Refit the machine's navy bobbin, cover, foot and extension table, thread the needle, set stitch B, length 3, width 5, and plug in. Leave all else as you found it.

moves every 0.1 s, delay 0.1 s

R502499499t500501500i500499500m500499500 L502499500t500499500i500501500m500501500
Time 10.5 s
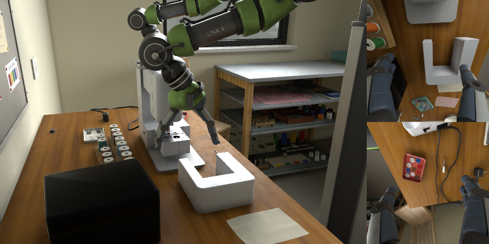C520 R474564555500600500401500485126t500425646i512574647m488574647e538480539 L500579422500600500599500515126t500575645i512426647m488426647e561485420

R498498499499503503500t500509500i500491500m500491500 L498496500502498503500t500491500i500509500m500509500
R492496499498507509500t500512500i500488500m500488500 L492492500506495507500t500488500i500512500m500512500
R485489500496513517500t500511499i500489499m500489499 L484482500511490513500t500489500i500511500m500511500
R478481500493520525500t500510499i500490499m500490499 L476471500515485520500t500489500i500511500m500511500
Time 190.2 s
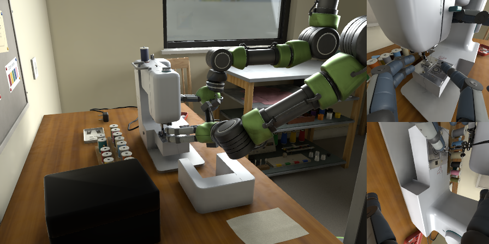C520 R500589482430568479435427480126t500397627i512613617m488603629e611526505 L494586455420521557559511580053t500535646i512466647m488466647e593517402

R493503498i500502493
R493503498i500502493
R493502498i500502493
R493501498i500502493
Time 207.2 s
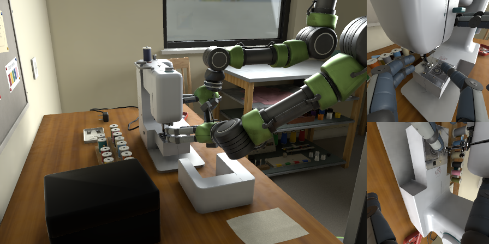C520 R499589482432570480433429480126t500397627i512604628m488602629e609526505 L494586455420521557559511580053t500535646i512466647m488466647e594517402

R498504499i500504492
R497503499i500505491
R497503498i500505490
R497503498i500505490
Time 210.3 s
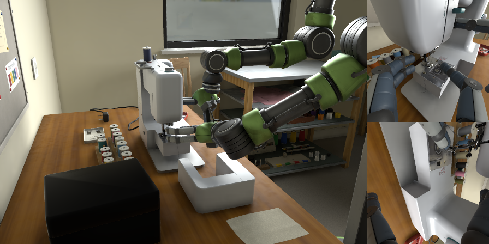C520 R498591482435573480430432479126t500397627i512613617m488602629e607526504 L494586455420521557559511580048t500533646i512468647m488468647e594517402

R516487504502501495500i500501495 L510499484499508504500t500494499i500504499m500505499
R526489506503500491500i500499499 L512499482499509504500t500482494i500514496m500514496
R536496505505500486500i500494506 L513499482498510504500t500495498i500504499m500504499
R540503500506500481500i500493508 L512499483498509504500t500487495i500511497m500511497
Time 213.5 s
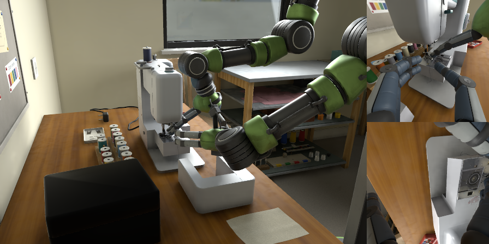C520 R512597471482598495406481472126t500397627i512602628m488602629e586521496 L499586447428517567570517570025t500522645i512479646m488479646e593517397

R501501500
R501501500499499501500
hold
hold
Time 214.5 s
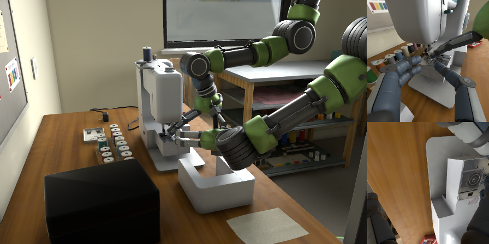C520 R512597471480598494406480472126t500397627i512602628m488602629e587521496 L499586447428517567570517570025t500522645i512479646m488479646e593517397

R500502500
hold
R501501500500501500500
hold
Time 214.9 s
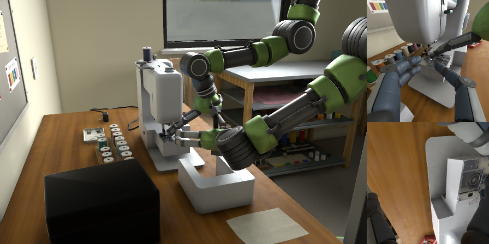C520 R512598471480598494406479472126t500397627i512603628m488602629e587521496 L499586447428517567570517570025t500522645i512479646m488479646e593517397

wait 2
Ri500499501
R501500501
hold
R502500501
Ri500498502
hold
Ri500497502
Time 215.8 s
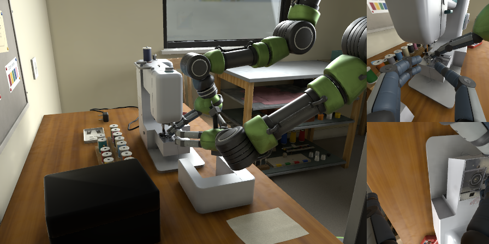C520 R512598471480598494406479473126t500397627i512602629m488602629e587521496 L499586447428517567570517570025t500522645i512479646m488479646e593517397

hold
Ri500497502
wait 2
R507498502i500501499
R514496505500499500500
R520493509499499502500i500502499
R522489512498499507500i500502498
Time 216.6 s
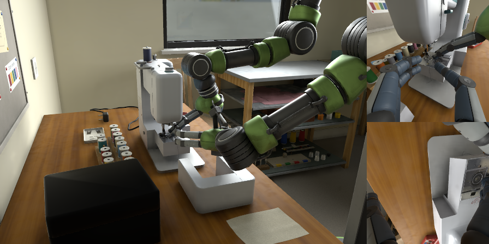C520 R514598472480598494406479473126t500397627i512600630m488602629e589522497 L499586447428517567570517570025t500522645i512479646m488479646e593517397

R523483516495500515500
R521478521493500524500
R505477525490500530500
R485478526490500533500i500503498
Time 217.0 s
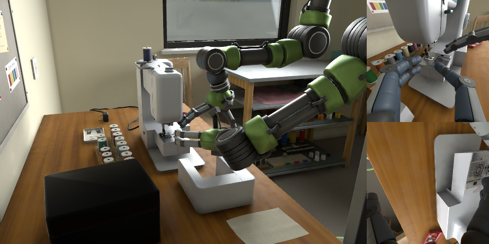C520 R519594475471595491409470473126t500397627i512600630m488602629e604525502 L499586447428517568570517570025t500522645i512479646m488479646e593517397

R468483523491500530500
R460488517493500524500
R461494509495500516500
R466498502497500510500
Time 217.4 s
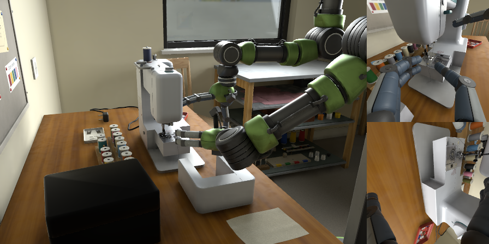C520 R514588482442580482424439477126t500397627i512602628m488602629e617526506 L499585447428517567570517570025t500522645i512479646m488479646e593517397

R471500497499500506500
R475501495
R483501496500500502500
hold
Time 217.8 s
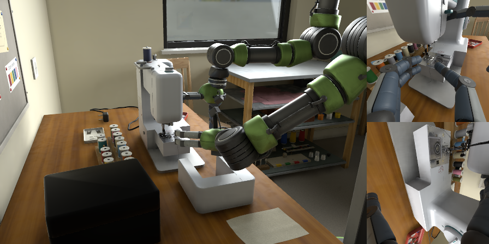C520 R502587483433572480431430479126t500397627i512603628m488602629e612526505 L499586447428517567570517570025t500522645i512479646m488479646e593517397

hold
hold
hold
hold
R500500499
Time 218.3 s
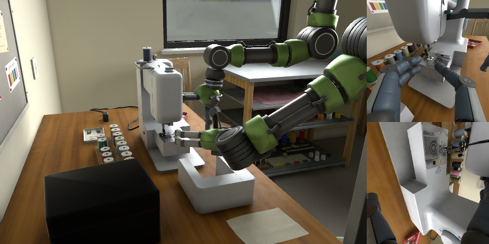C520 R500588483433571479432430479126t500397627i512603628m488602629e610526505 L499586447428517567570517570025t500522645i512479646m488479646e593517397

R499501499500501500500
R498502498
R497502498500501501500
R498503499
R498503499
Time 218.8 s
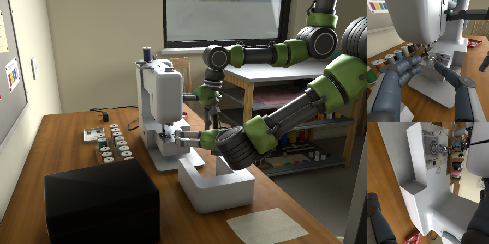C520 R499588482433571480432430480126t500397627i512603628m488602629e609526505 L499586447428517567570517570025t500522645i512479646m488479646e593517397

R498504499
R498504499i500499501
R497505499500500499500
R497505499i500497502
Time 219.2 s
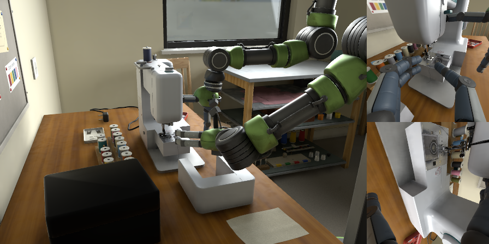C520 R498589482431570480433428480126t500397627i512604627m488602629e609526505 L499585447428517567570517570025t500522645i512479646m488479646e593517397

R497504499
R497505499i500496503
R497507499502500495500i500496503
R497508499502500493500
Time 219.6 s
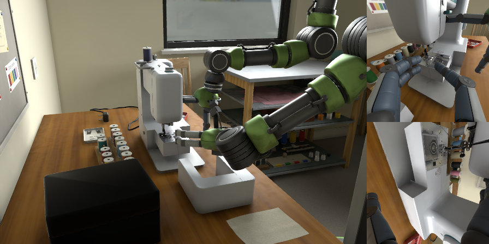C520 R498590482430569479434427481126t500397627i512604627m488602629e609526505 L499585447428517567570517570025t500522645i512479646m488479646e592517397

R497510499503500491500i500495504
R497511499503501490500i500493505
Ri500492506
Ri500490508
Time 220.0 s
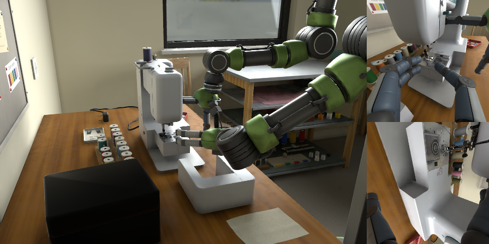C520 R498591482431570479433428480126t500397627i512607625m488602629e608526504 L500585447428517567570517570025t500522645i512479646m488479646e592516397

Ri500489508
Ri500488509
Ri500487510
Ri500486510
Ri500484511
R498507499i500483511
R499505500503500492500i500483511
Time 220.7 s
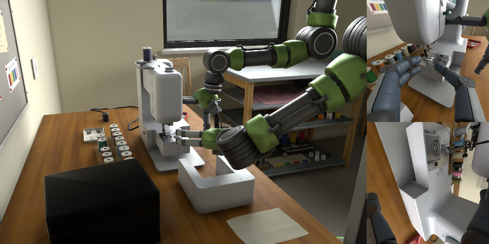C520 R498591482431569479433428481126t500397627i512606625m488602629e608526504 L500585447428517567570517570025t500522645i512479646m488479646e592516397

R502502501503500493500
R506498502i500485509
R510499503
R514501504503500491500i500487507
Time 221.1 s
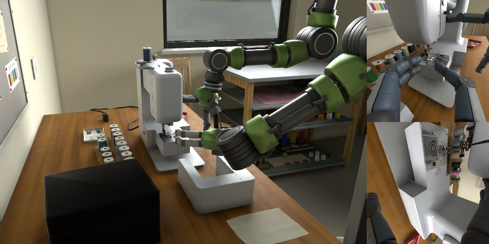C520 R498589482431569479433428481126t500397627i512602629m488602629e609526505 L499585447428517567570517570025t500522645i512479646m488479646e592516397

R515506505504500488500
R512507504505500486500i500494503
R503507501504500488500i500506497
R495505498503500492500i500511494
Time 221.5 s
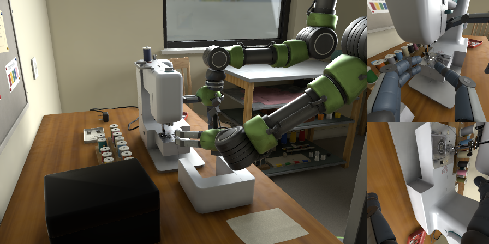C520 R502591483438576481427435479126t500397627i512590635m488602629e609526504 L499586447428517567570517570025t500522645i512479646m488479646e593517397

R489504496i500510494
R487501495i500506496
R490500496
hold
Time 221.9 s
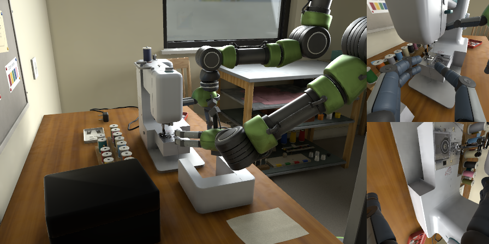C520 R500592483443581483423441477126t500397627i512600630m488602629e602525503 L499586447428517567570517570025t500522645i512479646m488479646e593517397

hold
hold
hold
R501497500
R501496500
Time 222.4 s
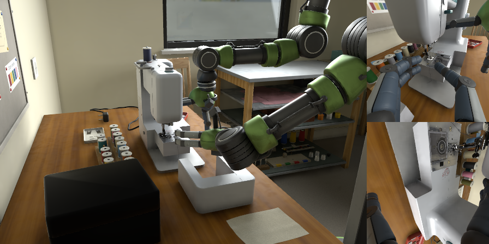C520 R498592482444581483422441477126t500397627i512601629m488602629e601525503 L499586447428517567570517570025t500522645i512479646m488479646e593517397

R501494500
R501494500
R502493501
R502493501i500502498
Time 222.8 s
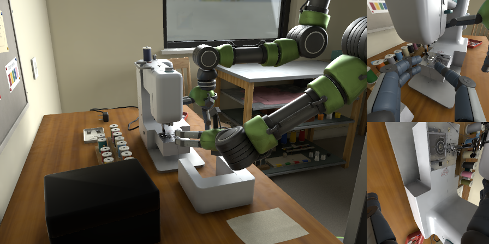C520 R498591482444581483422441477126t500397627i512600630m488602629e601525503 L499586447428517567570517570025t500522645i512479646m488479646e593517397

R503492501i500504497
R503492501i500505496
R503492501i500506495
R504492501i500506495
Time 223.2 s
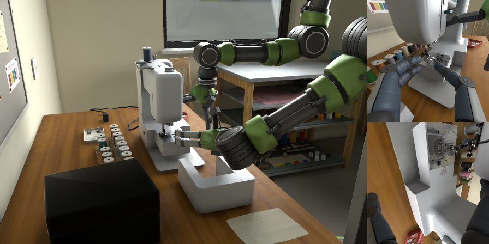C520 R499589482444581483422441477126t500397627i512599631m488602629e602525503 L499586447428517567570517570025t500522645i512479646m488479646e593517397

R505493501i500505496
R505493501
Ri500499500
Ri500497502
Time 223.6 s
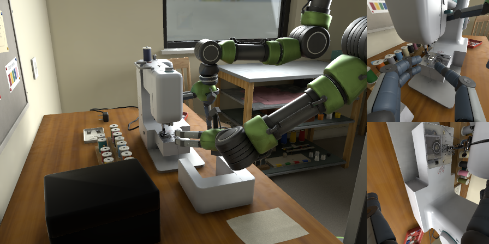C520 R500587483443581483423441477126t500397627i512606626m488602629e603525503 L499586447428517567570517570025t500522645i512479646m488479646e593517397

hold
hold
R504503501
R508507502
R516508504501500498500
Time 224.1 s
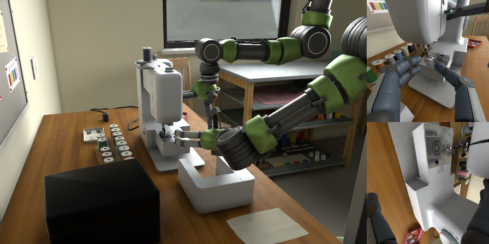C520 R501586483444581483422441477126t500397627i512602629m488602629e603525503 L499586447428517567570517570025t500522645i512479646m488479646e593517397

R522508506501499496500
R528510506503497491500
R529515505505493485500
R522519500507490481500
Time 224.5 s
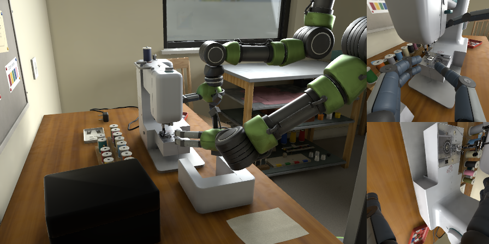C520 R506589484447583484420444476126t500397627i512602629m488602629e607526504 L499586447428517567570517570025t500522645i512479646m488479646e593517397

R513522496508488480500
R501521492507489483500
R493517491505491488500
R492510492503494493500
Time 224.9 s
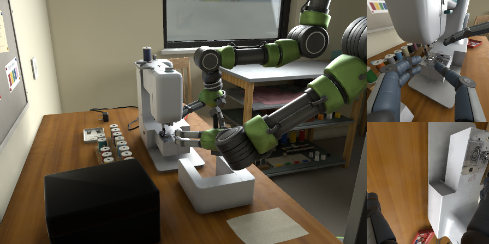C520 R512596484466593485415463463126t500397627i512602629m488602629e600525502 L499586447428517567570517570025t500522645i512479646m488479646e593517397

hold
hold
hold
R500499500
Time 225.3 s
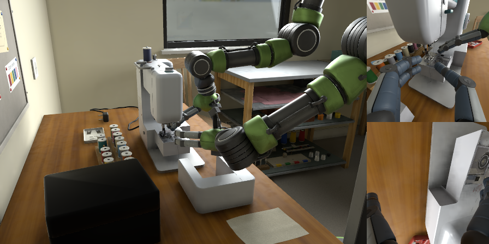C520 R510599482473595486415469458126t500397627i512602629m488602629e593523501 L499586447428517567570517570025t500522645i512479646m488479646e593517397

hold
hold
hold
R497500500500497501500
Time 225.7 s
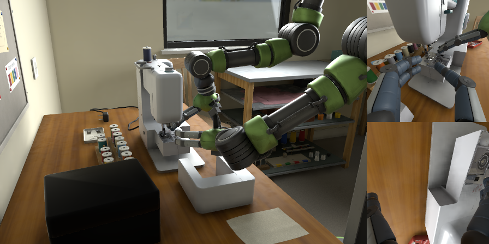C520 R510599482473595486415469458126t500397627i512602629m488602629e593523500 L499586447428517567570517570025t500522645i512479646m488479646e593517397

R493502500499494501500
R488503499499492502500
R485504499499490502500
R485504498499491503500
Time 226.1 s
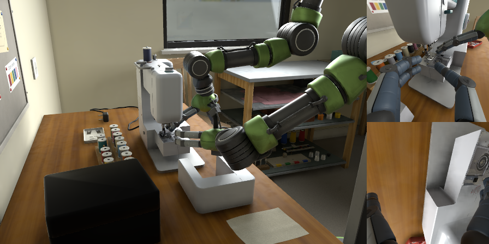C520 R508600482473595484417468454126t500397627i512602629m488602629e591523500 L499586447428517567570517570025t500522645i512479646m488479646e593517397

R487504498499493502500
R490503496
R493502495500497501500
R496501496
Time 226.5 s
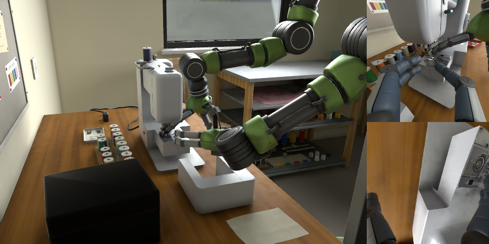C520 R503601481472594481422466448126t500397627i512602629m488602629e587521500 L499586447428517567570517570025t500522645i512479646m488479646e593517397

hold
R500500499500500500500
hold
hold
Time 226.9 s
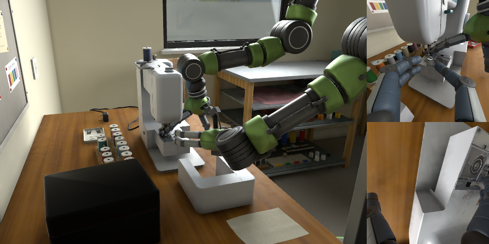C520 R502601480472594481423466446126t500397627i512602629m488602629e586521499 L499586447428517567570517570025t500522645i512479646m488479646e593517397

hold
hold
hold
R501499499
hold
hold
R501499499
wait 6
R502499500
hold
hold
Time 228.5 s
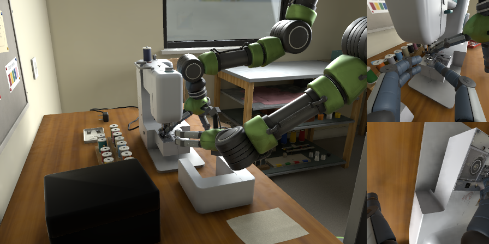C520 R502601479472594481423466447126t500397627i512602629m488602629e586521499 L499586447428517567570517570025t500522645i512479646m488479646e593517397

R502499499
hold
hold
hold
hold
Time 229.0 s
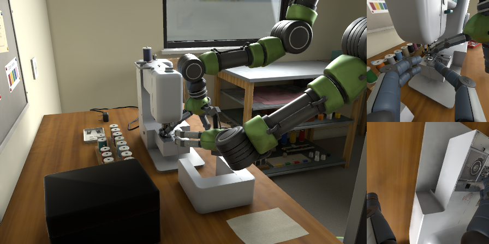C520 R502601479472594481423466447126t500397627i512602629m488602629e586521499 L499586447428517567570517570025t500522645i512479646m488479646e593517397

hold
hold
hold
R502498504
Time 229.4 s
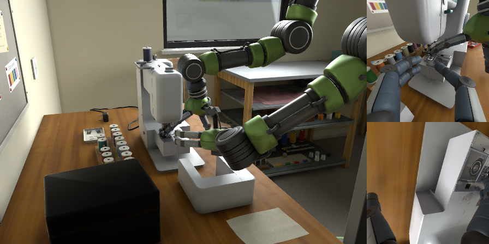C520 R502601479472594481423466447126t500397627i512602629m488602629e586521499 L499586447428517567570517570025t500522645i512479646m488479646e593517397

R505497509
R512495515
R520493518500502501500
R531490517499508503500
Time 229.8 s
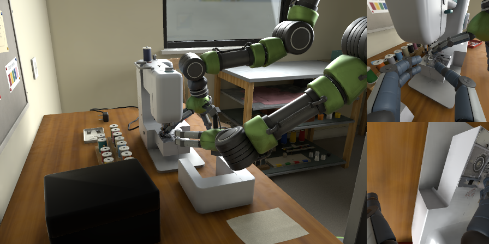C520 R504601482472594481423466447126t500397627i512602629m488602629e588522500 L499586447428517567570517570025t500522645i512479646m488479646e593517397

R537485514497515507500
R530475508492521516500
R517465503488523525500
R498462499487519529500
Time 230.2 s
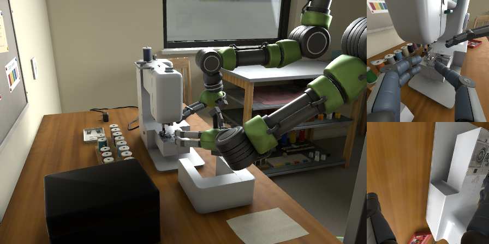C520 R513596486460590482419456461126t500397627i512602629m488602629e603525503 L499586447428517568570517570025t500522645i512479646m488479646e593517397

R483465496488513528500
R473475494491508521500
R470485493
R476493493
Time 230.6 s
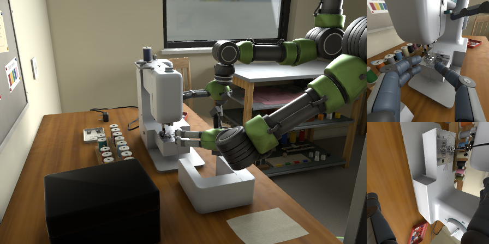C520 R508585485434573480430432479126t500397627i512602629m488602629e617526506 L499585447428517567570517570025t500522645i512479646m488479646e593517397

R484497495
R491498497
R496499498
R498501499
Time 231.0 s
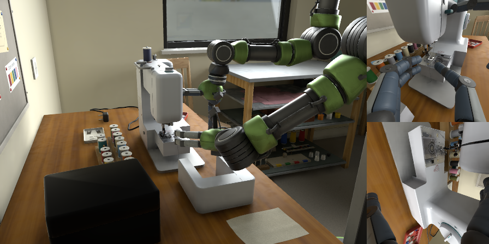C520 R502584483432571480432429480126t500397627i512602629m488602629e613526505 L499586447428517567570517570025t500522645i512479646m488479646e593517397

R498503499
R498505499
R498507499
R498508499
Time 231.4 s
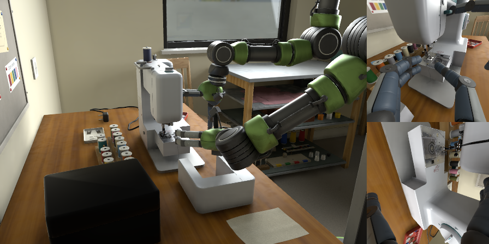C520 R502585483432570480433429480126t500397627i512602629m488602629e613526505 L499585447428517567570517570025t500522645i512479646m488479646e593517397

R498508499
R498508499
R498507499i500502499
R499507499501500498500
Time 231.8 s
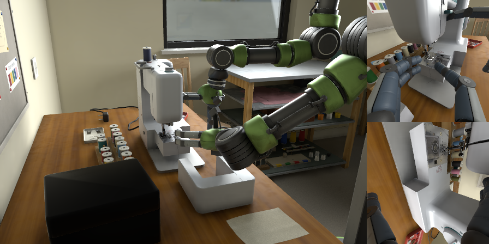C520 R501588483432570480433429480126t500397627i512601629m488602629e613526505 L499586447428517567570517570025t500522645i512479646m488479646e593517397

R500506500i500502498
R501505500502500496500
R503504500502500495500
R505503501
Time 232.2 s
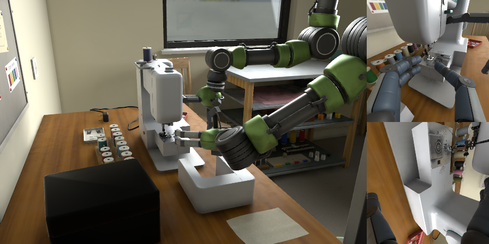C520 R501590483433572480431430480126t500397627i512603628m488602629e611526505 L499586447428517567570517570025t500522645i512479646m488479646e593517397

R508501502
R510499503i500501500
R510496503500500501500
R507492502499500503500i500499501
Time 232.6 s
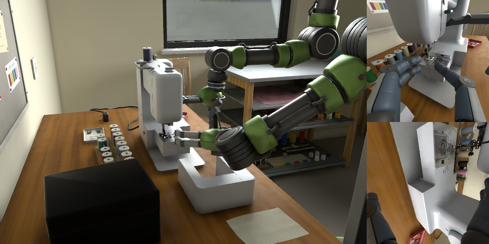C520 R503590484435574481429433479126t500397627i512604628m488602629e611526505 L499586447428517567570517570025t500522645i512479646m488479646e593517397

R503488501499500505500
R499485500i500499500
R498484499
R498487499
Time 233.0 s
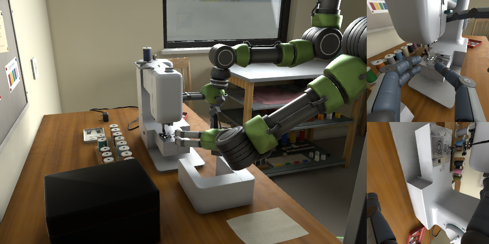C520 R504587484432571480432430480126t500397627i512602629m488602629e614526505 L499586447428517567570517570025t500522645i512479646m488479646e593517397

hold
hold
hold
hold
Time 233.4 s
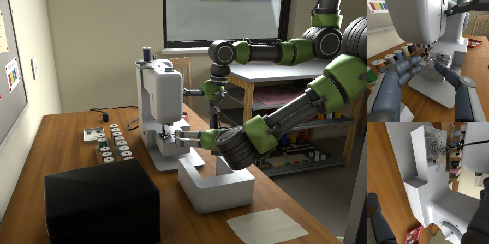C520 R503585484432571480432429480126t500397627i512602629m488602629e614526505 L499586447428517567570517570025t500522645i512479646m488479646e593517397

R497501498499499500500
R492503497
R489505496
R489507496
R493506497
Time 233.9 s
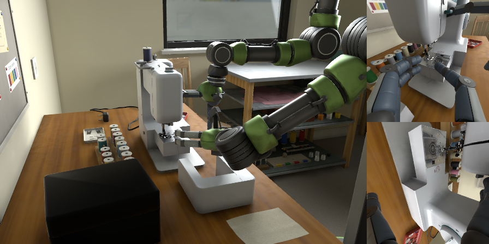C520 R501586483432571479432429480126t500397627i512602629m488602629e612526505 L499586447428517567570517570025t500522645i512479646m488479646e593517397

hold
R500501500
hold
hold
R500500500
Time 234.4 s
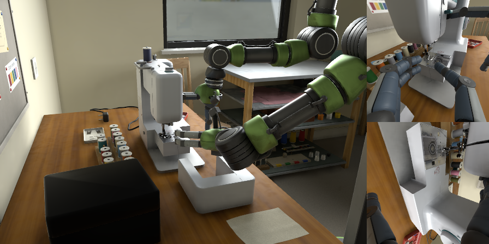C520 R499587482432571479432429480126t500397627i512602629m488602629e610526505 L499586447428517567570517570025t500522645i512479646m488479646e593517397

R499502500
R498503499500501500500
R498503499
R498503499
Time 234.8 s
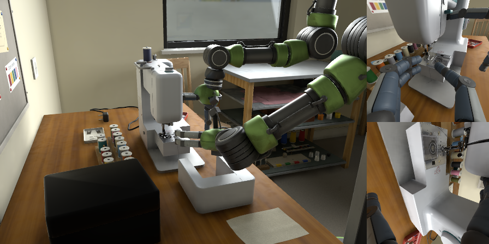C520 R499588482432571479432429480126t500397627i512602629m488602629e610526505 L499586447428517567570517570025t500522645i512479646m488479646e593517397

R499504499
R499504499
R499504499
R499504499
